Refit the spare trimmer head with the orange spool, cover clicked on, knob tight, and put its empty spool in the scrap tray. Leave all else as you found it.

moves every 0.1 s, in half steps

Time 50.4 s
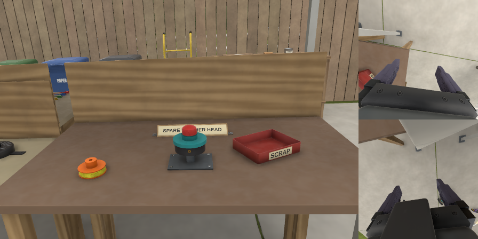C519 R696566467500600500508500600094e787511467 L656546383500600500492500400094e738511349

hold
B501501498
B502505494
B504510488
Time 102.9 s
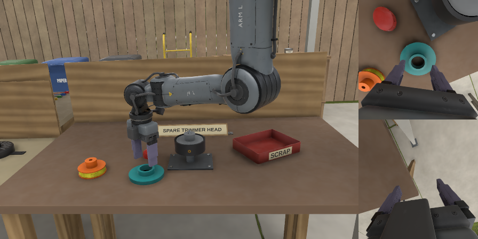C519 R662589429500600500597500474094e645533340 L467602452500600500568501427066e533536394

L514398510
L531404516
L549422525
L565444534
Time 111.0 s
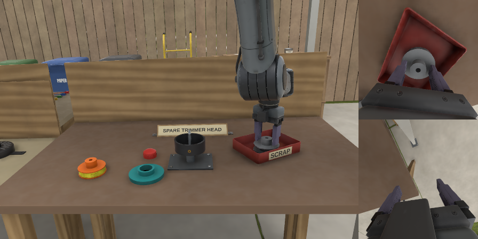C519 R661589429500600500597500474094e645533340 L573609485500600500568500427058e542534405

L496454499
L489428500
L477414495
L452416491
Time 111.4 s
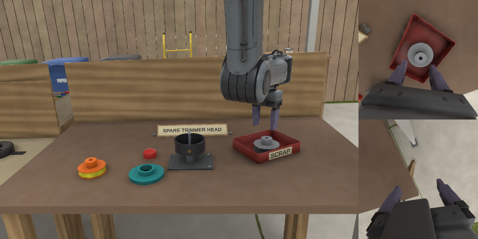C519 R662589429500600500597500474094e645533340 L570595484500600501568501427058e533535405

L430430487
L411448483
L402466482
L396478482
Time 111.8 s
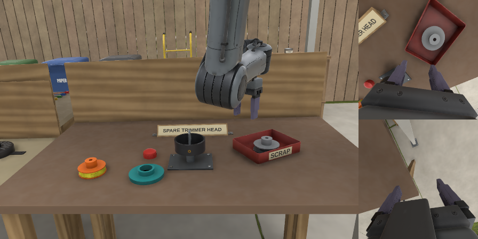C519 R661589429500600500597500474094e645533340 L549582481500600501568500427058e519535401

L394488482
L393496481e488500455
L395500480
L395500480
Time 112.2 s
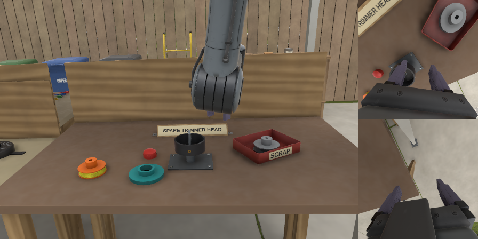C519 R661589429500600500597500474094e645533340 L526581477500600500568500427058e516535391

L396500482
L394500482
L395500480
L395500480
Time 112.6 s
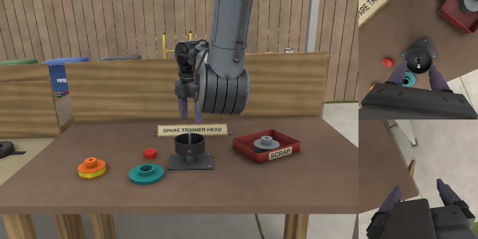C519 R661589429500600500597500474094e645533340 L503581473501600500568500427058e517535387

L394500482
L394500482
L396500482
L396500482
